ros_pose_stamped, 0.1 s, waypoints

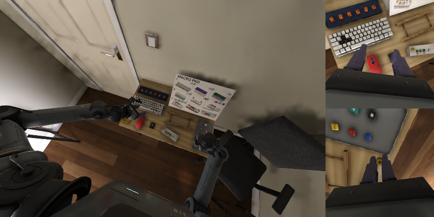R 345 -194 86, 0 0 -100, -88 -47 0, 15. L 405 250 201, 51 -29 -81, -50 -87 0, 60. Base. Camera 213 19 903, 34 12 -93, 34 -94 0
right_pose: {position: {x: 0.3451, y: -0.1944, z: 0.0865}, orientation: {x: 0.857, y: -0.515, z: 0.001, w: 0.002}}
right_gripper: {position: 0.0148}
left_pose: {position: {x: 0.4052, y: 0.2498, z: 0.2006}, orientation: {x: 0.919, y: -0.245, z: 0.300, w: 0.079}}
left_gripper: {position: 0.0603}
base: {forward: 0.0000, left: 0.0000, turn_left: 0.000}

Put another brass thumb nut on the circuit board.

right_pose: {position: {x: 0.3461, y: -0.1052, z: 0.0865}, orientation: {x: 1.000, y: -0.012, z: 0.000, w: 0.000}}
right_gripper: {position: 0.0000}
left_pose: {position: {x: 0.4055, y: 0.2498, z: 0.2011}, orientation: {x: 0.919, y: -0.246, z: 0.299, w: 0.078}}
base: {forward: 0.0003, left: 0.0004, turn_left: 0.000}
